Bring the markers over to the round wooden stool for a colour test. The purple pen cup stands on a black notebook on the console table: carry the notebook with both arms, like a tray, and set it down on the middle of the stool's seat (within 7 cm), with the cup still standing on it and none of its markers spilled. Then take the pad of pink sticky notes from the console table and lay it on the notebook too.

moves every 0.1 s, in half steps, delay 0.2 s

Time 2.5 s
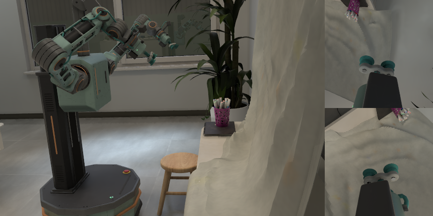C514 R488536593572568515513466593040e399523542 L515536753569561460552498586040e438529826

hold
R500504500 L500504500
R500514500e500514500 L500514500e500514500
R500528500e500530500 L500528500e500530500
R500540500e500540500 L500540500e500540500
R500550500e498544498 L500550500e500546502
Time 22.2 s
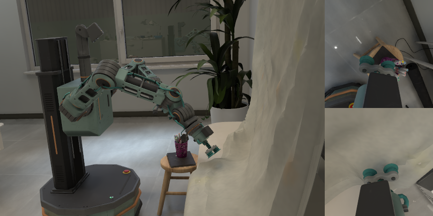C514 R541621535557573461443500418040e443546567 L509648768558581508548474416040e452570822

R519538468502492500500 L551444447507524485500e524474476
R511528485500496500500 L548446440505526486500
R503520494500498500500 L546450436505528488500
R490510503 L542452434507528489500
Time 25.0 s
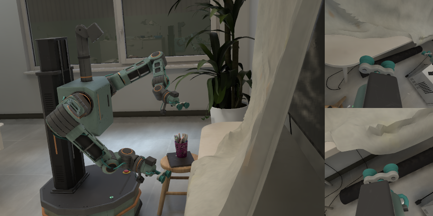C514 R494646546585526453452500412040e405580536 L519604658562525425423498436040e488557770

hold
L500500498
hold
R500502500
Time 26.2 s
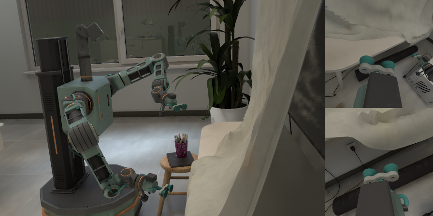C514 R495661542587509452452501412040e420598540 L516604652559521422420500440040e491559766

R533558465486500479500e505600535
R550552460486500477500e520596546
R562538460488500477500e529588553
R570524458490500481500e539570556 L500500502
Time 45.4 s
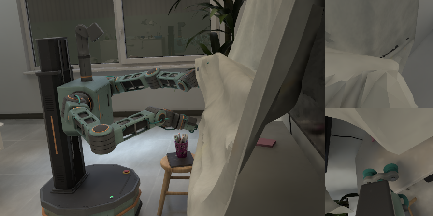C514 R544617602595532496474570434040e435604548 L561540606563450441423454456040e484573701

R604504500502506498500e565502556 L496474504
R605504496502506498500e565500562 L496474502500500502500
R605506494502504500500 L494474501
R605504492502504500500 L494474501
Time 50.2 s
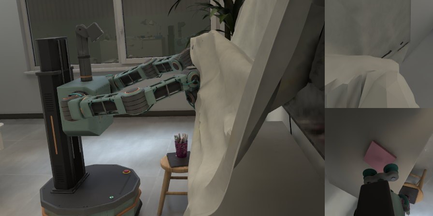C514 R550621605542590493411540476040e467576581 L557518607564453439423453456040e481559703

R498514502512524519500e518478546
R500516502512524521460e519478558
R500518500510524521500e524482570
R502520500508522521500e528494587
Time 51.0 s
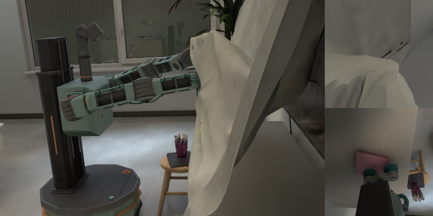C514 R550629605514599498401514508000e475570606 L557518607564453439423453456040e481559703

R504512500
R500514500e499500486
R500512500
hold
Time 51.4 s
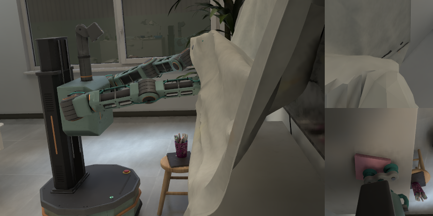C514 R551632605509600499401509512000e478574616 L557518607564453439423453456040e481559703

R500500500
R498492500
R496482500e495478486
R492474501500500498500
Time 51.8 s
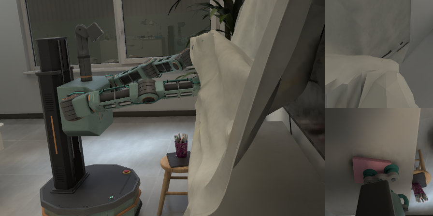C514 R552633605510599498401510511000e478574615 L557518607564453439423453456040e481559703

R484472501501500494500
R482470500501500490500
R486478501501500492500e481486442
hold
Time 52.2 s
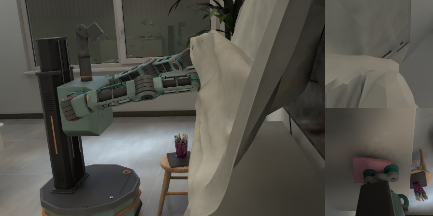C514 R551629605514599498402514512000e475567606 L557518607564453439423453456040e481559703

hold
R498500502502500504500
hold
R498500500
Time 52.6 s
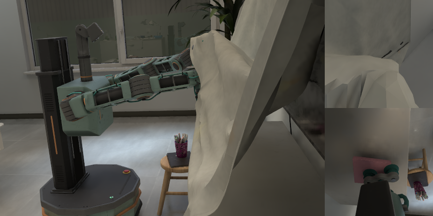C514 R549626605518598498402519511000e472566598 L557518607564453439423453456040e481559703

hold
hold
hold
hold
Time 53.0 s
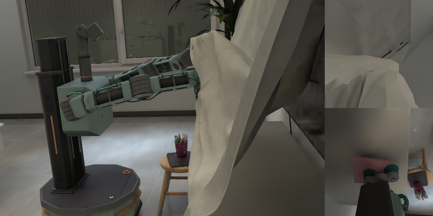C514 R549626605518598498402518512000e472566599 L557518607564453439423453456040e481559703

R498500502500500504500
hold
hold
R496498500502500502500
hold
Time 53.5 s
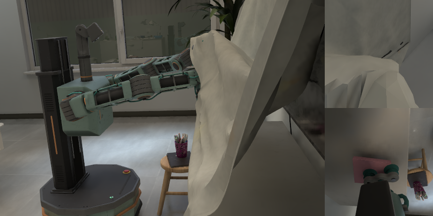C514 R549626605517598498402517512000e473566600 L557518607564453439423453456040e481559703

R498500500
R498502500
R490504499502498498500
R480504498507496493500
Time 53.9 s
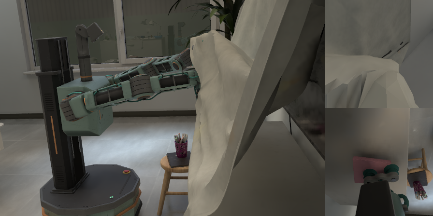C514 R549626605517598498402517512000e472566599 L557518607564453439423453456040e481559703

R468502495510494483500e446490391
R456502496508490475500e427486377
R446502501505484472500e422490388
R441500507499482472500
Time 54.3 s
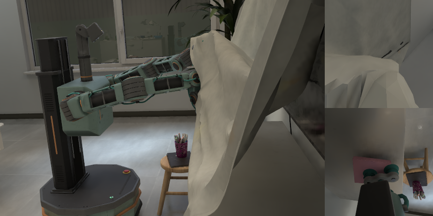C514 R545627605528596502404528509000e466565585 L557518607564453439423453456040e481559703

R441496511492480473500
R445496511486478477500
R449498513482476480500
R450498517479476484500
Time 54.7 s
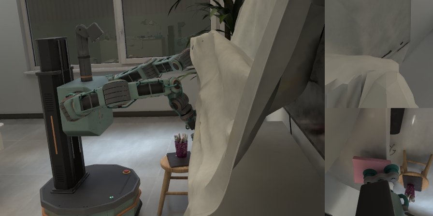C514 R532626606549587504413549494000e451564564 L557518607564453439423453456040e481559703

R452502524477476486500
R455506530475474490500
R460514536475474492500
R466520543476474494500
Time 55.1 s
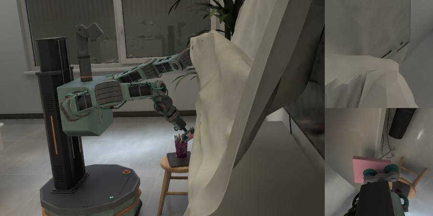C514 R521626611561579501424558470000e444563558 L557518607563453439423453456040e481559703

R471528550478472496500e526504521
R477534556478470496500e536512527
R482542563478468498500
R486546569480468498500
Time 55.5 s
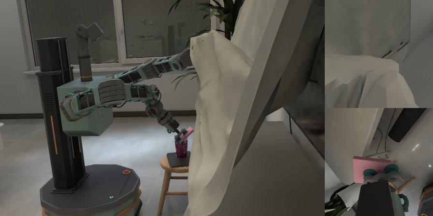C514 R514631621566575501437556445000e447562561 L557518607564453439423453456040e481559703

R489550573482468498500
R491554573482466500500
R493554576484466501500
R495554578484466501500e545538552
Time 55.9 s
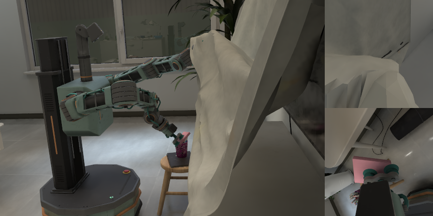C514 R511642636568573506455548424000e457566570 L557518607564453439423453456040e481559703

R497554578482466500500
R497554578484466501500
R497550578484466502500
R499548576482468504500
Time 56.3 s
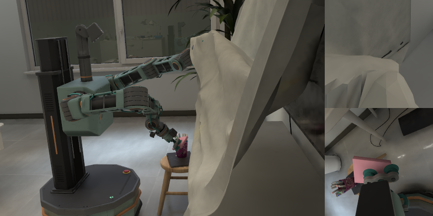C514 R510654653565574515478537410000e467574582 L557518607564453439423453456040e481559703

R499548576482468504500e532528571
R499546574481468506500e528528571
R499544572481468510500
R499542570479470512500
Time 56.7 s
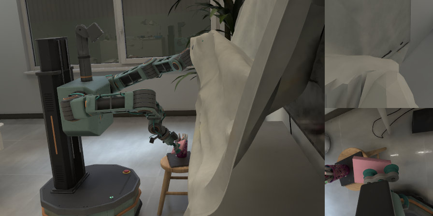C514 R510665670559578521502525403000e474580596 L557518607564453439423453456040e481559703

R500540568479472514500
R502536564480474516500
R503536558480476520500
R503536557478478522500e502524583
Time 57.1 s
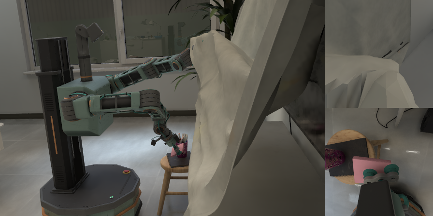C514 R510675686546586522523512403000e479584613 L557518607564453439423453456040e481559703

R503536553478480524500e500536584
R503538551479480526500
R504546549481482526500
R504552547482484524500
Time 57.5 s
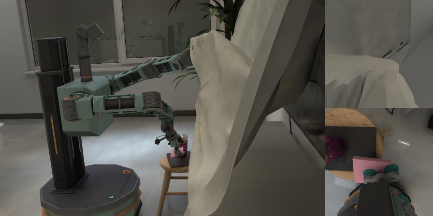C514 R511683698526595515538504408000e479590630 L557518607564453439423453456040e481559703

R505554537486488517500
R504552524491494509500e472572560
R503538510e479570526
R500526500e487542509
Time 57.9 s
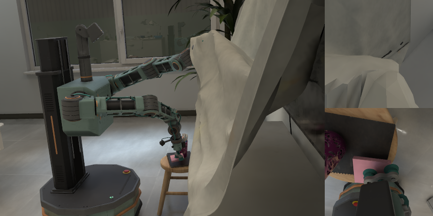C514 R512695707509599508548502413000e475599651 L557518607564453439423453456040e481559703

R500514500e493520507
R498510500496500500500e493512505
Re496508502
hold
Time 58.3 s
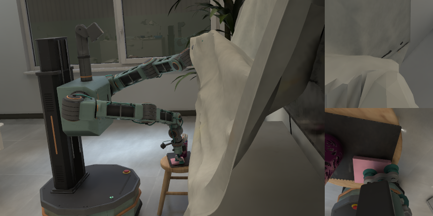C514 R512699707507600506549502413000e472609654 L557518607564453439423453456040e481559703

hold
hold
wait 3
R500504500499500494530
hold
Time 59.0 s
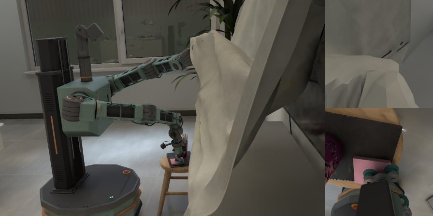C514 R512700708507600506549502413000e472610655 L557518607564453439423453456040e481560703

hold
hold
hold
hold
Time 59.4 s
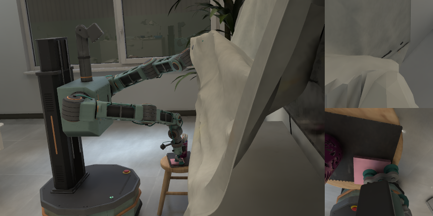C514 R512700708508599506549501413040e472610654 L557518607564453439423453456040e481560703

R500496498
R500480496500502498500
R499460488503504494500 L500500500502500500500
R495446469507506487500 L502512502504500500500
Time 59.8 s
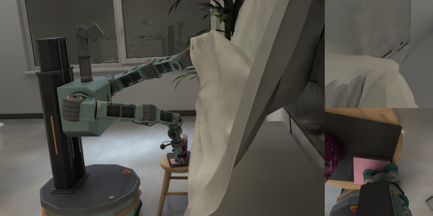C514 R511700707509599505549500413040e472610654 L557518607564453439423453456040e481560703

R493440449512510479500 L506528503506498501500
R494444435514514475500 L512548503512496503500
R493450429515516473500e509478378 L514564503516494503500
R491454421515518471500e499486379 L516578505520494504500
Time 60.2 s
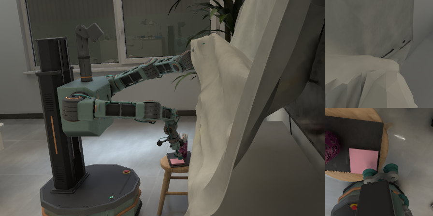C514 R511688699522597511543500410040e478602637 L558522607565455438424454454040e482560704

R490458413515520473500e491488383 L519590508526494506500
R491462407514520475500 L519596508528494507500
R489464403512520475500 L517594508528494507500
R487466400508520479500 L517594508529496509500e512514517
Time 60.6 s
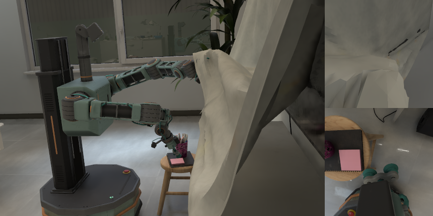C514 R509677681544588517530503405040e478598611 L562540608569468435428460443040e486562710

R489470399506520482500 L515594509531496511500e511512515
R489474399503520484500 L513592511533496511500e507506511
R488476396501518486500 L513590509535498511500e503506506
R488480396499518488500 L511588509533498513500
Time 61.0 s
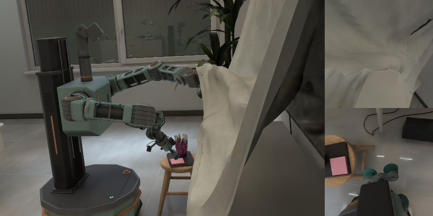C514 R506670659559579515516506402040e472594589 L565562610573487432432470433040e488565714

R488484396499520490500e447496423 L509586511533498513500
R489484401499520492500 L507582511533500513500
R489488407499518492500 L505580511533502513500
R491492425497514494500 L503578512531502515500
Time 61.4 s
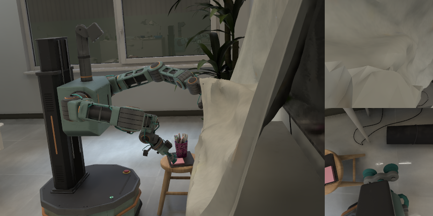C514 R503666636568574506502505400040e461592570 L568581612573510433435481426040e489566714

R495494447498510496500 L499576514531502515500
R496496474498506498500 L492574517531502517500
R499498492 L482572520531504517500
L465566529528504519500e503494512
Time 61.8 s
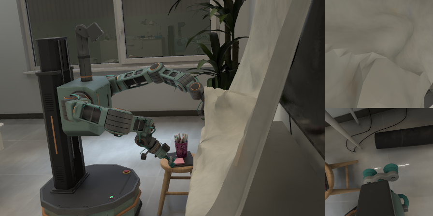C514 R502664621571571498493504400040e451590559 L568599615570533437435492424040e488568712

L447558535526504519500
L432540542521502516500
L420524545517500514500
L414508544513502511500
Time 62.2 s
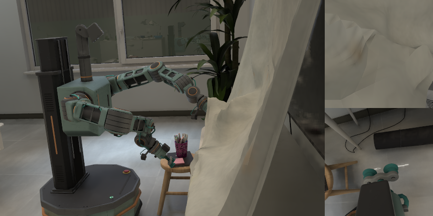C514 R502664621571570498493504400040e451590558 L559613621562554443433499425040e489566715

L414498542509502509500
L412490542505502507500e498462548
R500500500 L412484542505502507500e494462546
L414478540e488460539
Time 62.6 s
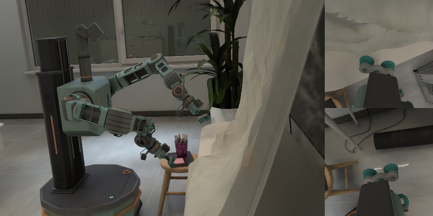C514 R502664621571570498493504400040e451590559 L540614631558563448433500426040e489556725

L414476538504500504500e485458535
L418476537e483460529
L429476532502502502500e484464525
L446482523502502502500e484472517
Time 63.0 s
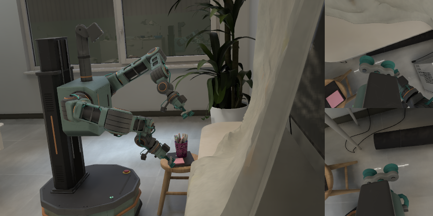C514 R502664621571570498493504400040e451590559 L522610640556566449432500426040e487548734

L462486515e489482509
L479492506
L492496501500500502500
hold
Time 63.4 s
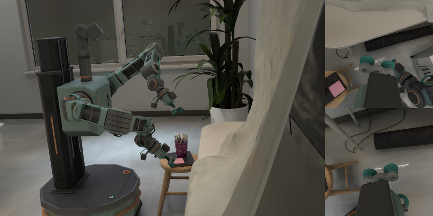C514 R502664621571570498493504400040e451590559 L511607644555566449432500427040e484542739

hold
hold
hold
hold
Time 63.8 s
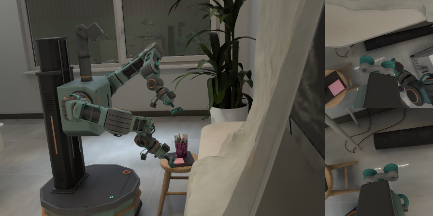C514 R502664621571570498493504400040e451590559 L510606644554567449432500427040e484541739

hold
hold
hold
hold
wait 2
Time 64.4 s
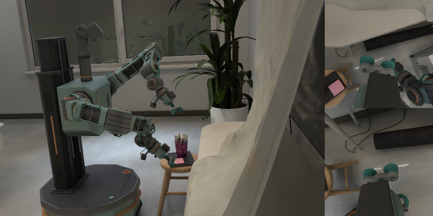C514 R502664621571570498493504400040e451590559 L510606644554567449432500427040e484541739

hold
hold
hold
hold
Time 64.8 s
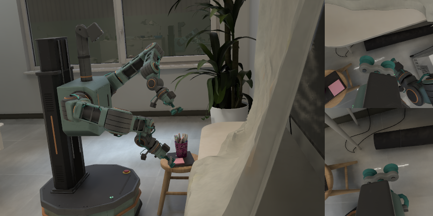C514 R502664621571570498493504400040e451590559 L510606644554567449432500427040e484541739

hold
hold
hold
hold
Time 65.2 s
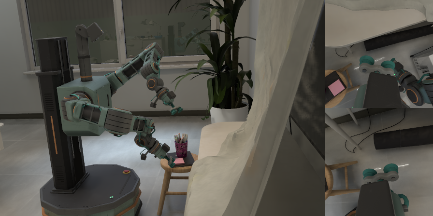C514 R502664621571570498493504400040e451590559 L510606644554567449432500427040e484541739

done
